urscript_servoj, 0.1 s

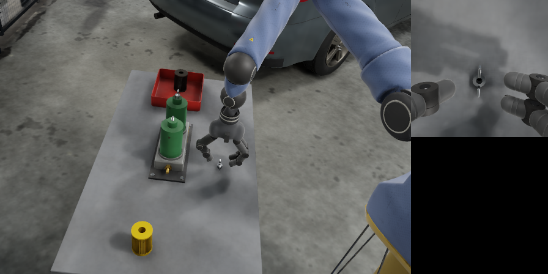R joints -2 112 -17 135 -61 2 -22, 427 -554 36, 1 -1 -100, -90 43 -1, 53, tips 0 -39 165, 15 37 165, -15 37 165. Torso joints 597. Base. Camera 926 240 928, -36 -67 -65, -91 39 10
servoj([-0.0399, 1.9603, -0.3017, 2.3510, -1.0592, 0.0348, -0.3804])
rq_move(166)
set_thumb([0.000, -0.039, 0.165])
set_index([0.015, 0.037, 0.165])
set_middle([-0.015, 0.037, 0.165])
set_torso([0.597])
set_base([0.000, 0.000, 0.0000])

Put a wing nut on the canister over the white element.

servoj([-0.0498, 1.9506, -0.3023, 2.3479, -1.0578, 0.0208, -0.3835])
rq_move(194)
set_thumb([0.000, -0.032, 0.159])
set_index([0.015, 0.026, 0.160])
set_middle([-0.015, 0.026, 0.160])
set_base([0.000, 0.000, 0.0003])
